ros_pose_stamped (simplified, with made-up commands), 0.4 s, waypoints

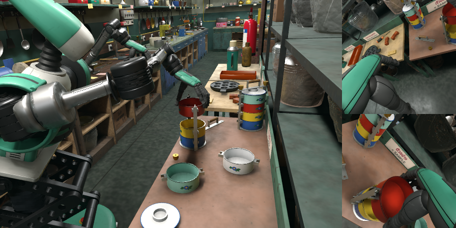R 611 83 175, -6 -12 -99, 94 -34 -1, 96, tips 15 -12 123, 21 107 124, 4 103 126, -12 99 122, -28 97 106. L 425 362 275, 0 0 -100, -100 0 0, 96, tips 15 12 123, 23 -106 124, 6 -106 125, -10 -40 66, -22 -39 60. Base. Camera 433 -803 507, 10 92 -38, 99 -13 -6
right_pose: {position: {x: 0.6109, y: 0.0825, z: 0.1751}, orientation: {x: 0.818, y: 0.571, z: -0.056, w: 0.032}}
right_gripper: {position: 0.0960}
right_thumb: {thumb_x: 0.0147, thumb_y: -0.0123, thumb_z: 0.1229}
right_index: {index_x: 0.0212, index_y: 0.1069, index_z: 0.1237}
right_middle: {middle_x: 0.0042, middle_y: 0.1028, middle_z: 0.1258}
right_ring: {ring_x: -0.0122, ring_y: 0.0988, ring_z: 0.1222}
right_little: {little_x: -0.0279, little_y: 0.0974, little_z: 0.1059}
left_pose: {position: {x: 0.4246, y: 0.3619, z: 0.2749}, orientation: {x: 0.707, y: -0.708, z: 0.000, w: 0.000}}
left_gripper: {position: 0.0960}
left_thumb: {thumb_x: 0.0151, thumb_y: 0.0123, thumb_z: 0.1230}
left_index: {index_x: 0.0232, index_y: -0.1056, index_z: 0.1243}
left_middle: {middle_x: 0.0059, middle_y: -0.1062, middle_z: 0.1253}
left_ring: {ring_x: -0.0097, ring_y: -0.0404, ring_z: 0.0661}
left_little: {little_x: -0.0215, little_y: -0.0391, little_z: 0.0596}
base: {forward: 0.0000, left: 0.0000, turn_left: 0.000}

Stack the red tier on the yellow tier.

right_pose: {position: {x: 0.6106, y: 0.0827, z: 0.1299}, orientation: {x: 0.818, y: 0.571, z: -0.056, w: 0.031}}
right_gripper: {position: 0.0873}
right_thumb: {thumb_x: 0.0147, thumb_y: 0.0247, thumb_z: 0.1269}
right_index: {index_x: 0.0194, index_y: 0.0856, index_z: 0.1291}
right_middle: {middle_x: 0.0047, middle_y: 0.0891, middle_z: 0.1265}
right_ring: {ring_x: -0.0115, ring_y: 0.0950, ring_z: 0.1228}
right_little: {little_x: -0.0283, little_y: 0.0993, little_z: 0.1047}
left_pose: {position: {x: 0.4246, y: 0.3618, z: 0.2749}, orientation: {x: 0.707, y: -0.708, z: 0.000, w: 0.000}}
left_thumb: {thumb_x: 0.0151, thumb_y: 0.0120, thumb_z: 0.1231}
left_index: {index_x: 0.0231, index_y: -0.1057, index_z: 0.1242}
left_middle: {middle_x: 0.0060, middle_y: -0.1062, middle_z: 0.1253}
left_ring: {ring_x: -0.0097, ring_y: -0.0404, ring_z: 0.0659}
left_little: {little_x: -0.0214, little_y: -0.0391, little_z: 0.0595}
base: {forward: 0.0000, left: 0.0001, turn_left: 0.000}
